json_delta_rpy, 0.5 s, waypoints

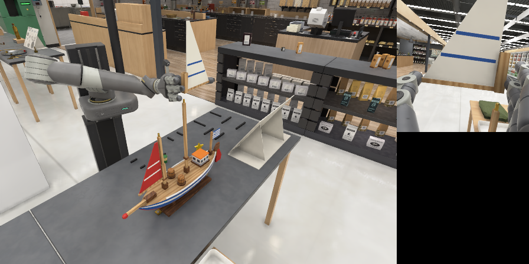R 676 234 481, 91 31 27, 29 -95 9, 142, tips 0 -84 177, 30 97 176, 0 81 180, -30 98 175. Base. Camera 1353 -191 776, -71 46 -53, 54 84 1

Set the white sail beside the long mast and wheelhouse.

{"arm": {"position": {"x": 0.2, "y": -0.2, "z": -12.8}, "rotation": {"roll": 0.0, "pitch": -0.3, "yaw": 0.0}, "grip": 0.83, "thumb": {"thumb_x": 0.0, "thumb_y": 18.6, "thumb_z": 4.2}, "index": {"index_x": 0.0, "index_y": -0.2, "index_z": 0.1}, "middle": {"middle_x": 0.0, "middle_y": -28.0, "middle_z": 4.0}, "ring": {"ring_x": 0.0, "ring_y": -0.3, "ring_z": 0.2}}, "base": {"forward": -0.2, "left": 0.0, "turn_left": 0.0}}
